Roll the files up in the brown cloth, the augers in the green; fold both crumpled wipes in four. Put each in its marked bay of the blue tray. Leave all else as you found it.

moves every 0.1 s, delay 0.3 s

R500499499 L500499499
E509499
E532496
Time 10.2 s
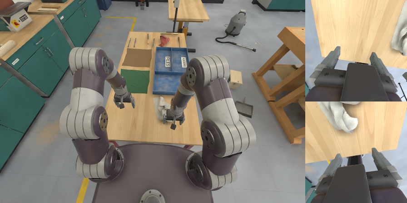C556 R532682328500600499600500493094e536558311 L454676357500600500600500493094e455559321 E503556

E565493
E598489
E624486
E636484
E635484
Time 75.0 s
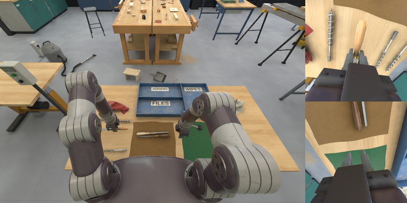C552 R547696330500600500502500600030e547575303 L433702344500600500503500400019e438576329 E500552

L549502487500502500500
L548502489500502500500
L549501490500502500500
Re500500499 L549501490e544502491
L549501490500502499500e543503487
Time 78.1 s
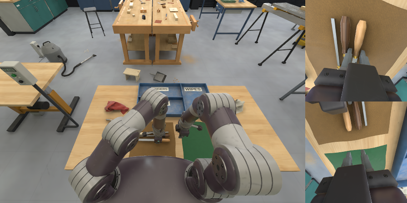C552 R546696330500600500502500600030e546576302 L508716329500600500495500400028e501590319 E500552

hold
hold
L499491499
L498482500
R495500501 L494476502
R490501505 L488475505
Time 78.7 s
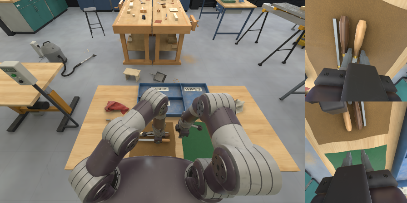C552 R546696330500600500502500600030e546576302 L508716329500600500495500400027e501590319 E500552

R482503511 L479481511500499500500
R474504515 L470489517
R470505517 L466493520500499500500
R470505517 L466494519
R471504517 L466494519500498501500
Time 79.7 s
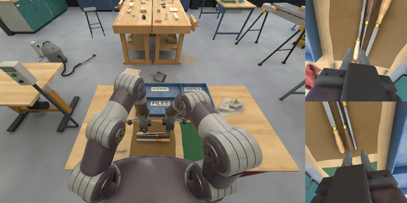C552 R526701343500600499502501600030e535582310 L484702344500600500498500400027e479577327 E500552

hold
R500499499
hold
hold
B495500499
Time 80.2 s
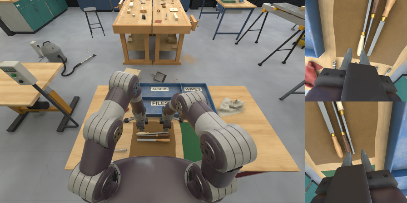C552 R523701345500600500502500600030e532584311 L480701346500600500499500400027e475577328 E500552

B483499498
B469499497
B461498497
B463498497
B475499497
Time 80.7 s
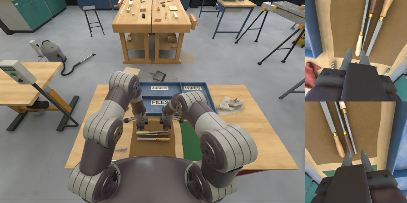C552 R523702343500600499502501600030e532584310 L480702344500600499499499400027e475577327 E500552

hold
hold
hold
hold
hold
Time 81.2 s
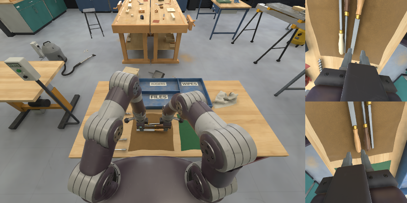C551 R523701347500600500502500600030e532584314 L480701348500600501499501400027e475577331 E500552

hold
hold
hold
hold
hold
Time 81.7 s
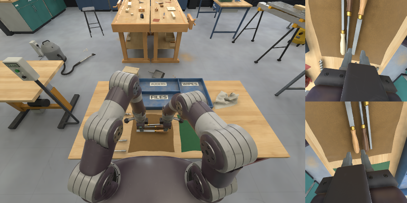C552 R523701345500600500502500600030e532584311 L480701346500600500499500400027e475577329 E500552

R499501506500500500497 L499501506
R498504516500500500497 L499504516
R498508527 L498507528
R497509535 L497509537
R496510538501499500500 L497510539
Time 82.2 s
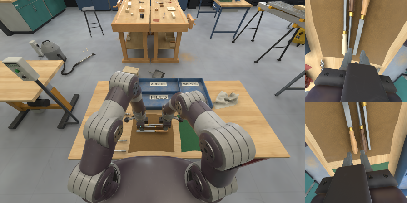C552 R523702348500600500502500600027e532585312 L480702349500600500499500400027e474577329 E500552

R496510538 L497510539
R497510537 L497510538501499500500
R497510535 L497510536
R498513525501499500500 L499513526
R499516513 L500516515
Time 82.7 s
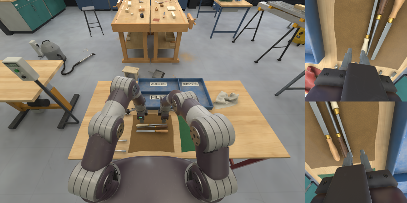C552 R521708367500600499501501600027e532596322 L478708368500600499499499400027e471588334 E500552

R500515505 L500515506
R500512501 L500512501
R500508500 L500508499
R500505500 L500505499
hold
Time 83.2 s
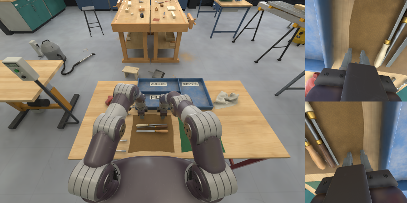C552 R520716376500600499500501600027e531609328 L478716378500600500500500400027e470601338 E500552

hold
hold
R500501498500500500497 L500500498500500500497
R500501497 L500500497
R500501496500500500497 L500500497499500500497
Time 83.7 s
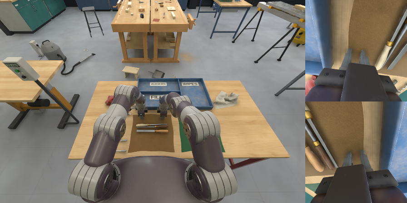C552 R520717377500600500500500600027e531611329 L478717379500600500500500400027e470603339 E500552

R500501495 L500500496
R500501495500500500497 L500500496500500500497
R500501495 L500501496
R500501496500500500497 L500500496500500500497
R500501495 L500500495
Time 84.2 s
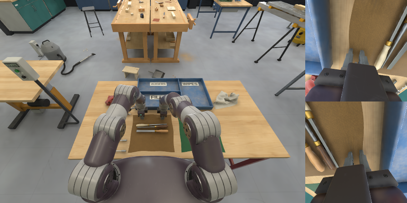C552 R520717376500600500500500600019e531611328 L478717378500600500500500400019e470603339 E500552

R500501495500500500497 L500501496499500500497
L500500496
R501501497500500500497 L499500496500500500497
hold
R500501497499500500497 L500500499500500500497
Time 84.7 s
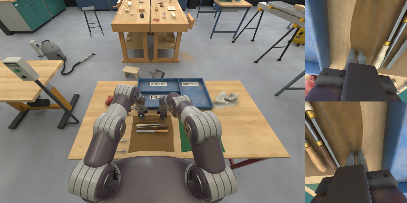C552 R520717375500600501500499600013e531610328 L478717377500600500500500400013e470602339 E500552

hold
R500501499500500500497 L500500499500500500497
hold
hold
hold
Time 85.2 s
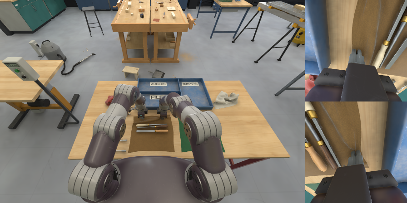C552 R520717375500600500500500600002e531610328 L478717376500600500500500400000e470602339 E500552

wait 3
R501499498 L500498498
R501497497 L500496498
R500493497 L500493498
R500490497 L500490496
R500489496 L500489495
R500490496 L500490496
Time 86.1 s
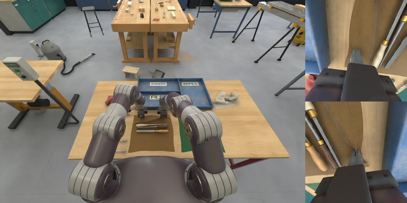C552 R520717374500600500500500600002e531609327 L478717376500600500500500400000e470601338 E500552

R500492497 L500492497
R500494498 L500494498
R500496499 L500496498
hold
hold
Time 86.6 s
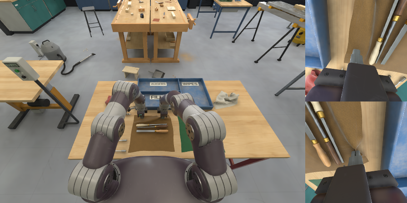C552 R520712373500600500500500600002e531604326 L478712374500600501500501400000e470596337 E500552

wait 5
L500501499500500500539
L500504500
L500506500
L500507500
L500507500
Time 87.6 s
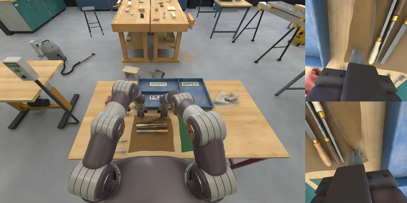C552 R520711373500600500500500600002e531604326 L478712374500600500500500400015e470595337 E500552

L500507500
L500506500
L500505500
L500503499
L500502499
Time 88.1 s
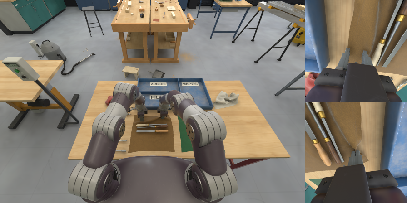C552 R520711373500600500500500600002e531604326 L478715374500600500500500400039e470599338 E500552

hold
hold
hold
L500502499499500500497
L500502498
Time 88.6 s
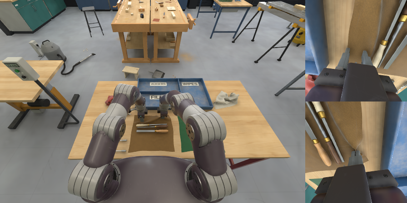C552 R520711373500600500500500600002e531604326 L478717375500600501500501400039e470601338 E500552

L500502498500500500497
hold
L500502497499500500497
hold
L500502498500500500497
hold
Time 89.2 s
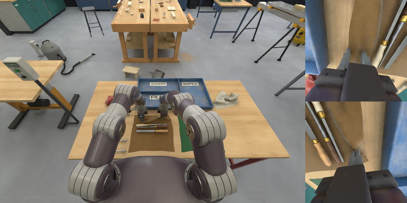C552 R520711373500600500500500600002e531604326 L478717375500600501500501400034e470601338 E500552

L500502497499500500497
hold
L500502498499500500497
hold
L500502497500500500497
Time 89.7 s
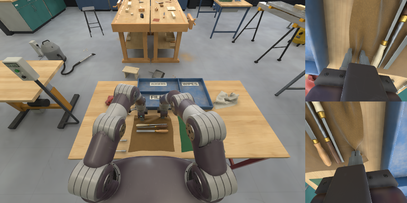C552 R520711373500600500500500600002e531604326 L478717375500600501500501400026e470601338 E500552

hold
L499502498499500500497
hold
L500502498500500500497
hold
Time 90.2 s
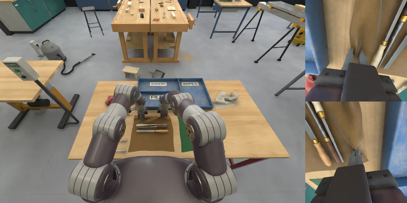C552 R520711373500600500500500600002e531604326 L478717375500600501500501400021e470601338 E500552

L499502497499500500497
hold
L500502498500500500497
hold
L500502497499500500497
